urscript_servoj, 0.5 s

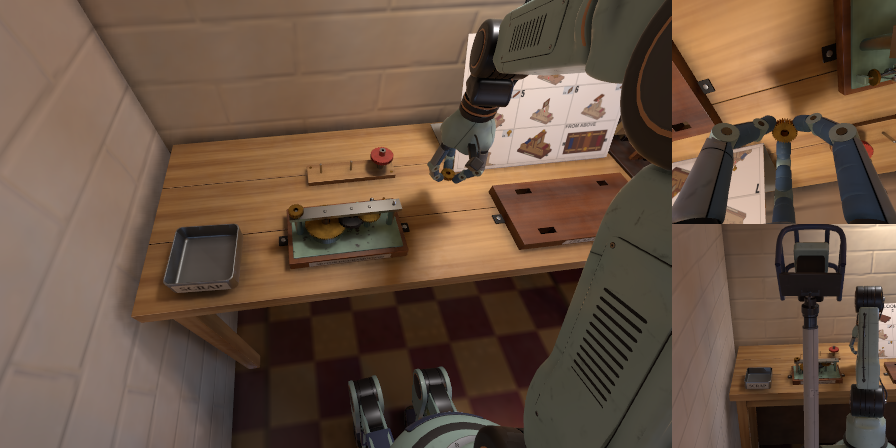R joints 12 14 98 3 57 -58, 458 -96 104, 1 0 -100, 72 70 1, 22, tips 0 -19 147, 17 10 146, -16 9 146. Torso joints 158. Base. Camera 52 200 575, 55 -8 -83, -14 -99 0
servoj([0.2104, 0.2390, 1.7028, 0.0528, 1.0012, -1.0047])
rq_move(215)
set_thumb([0.000, -0.019, 0.147])
set_index([0.017, 0.010, 0.146])
set_middle([-0.016, 0.009, 0.146])
set_torso([0.158])
set_base([0.000, 0.000, 0.0000])

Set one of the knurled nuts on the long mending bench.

servoj([0.2267, 0.3348, 1.7323, 0.0575, 0.8798, -0.2680])
rq_move(242)
set_thumb([0.000, -0.004, 0.141])
set_index([0.002, 0.001, 0.138])
set_middle([-0.002, -0.002, 0.138])
set_base([0.000, 0.000, 0.0003])
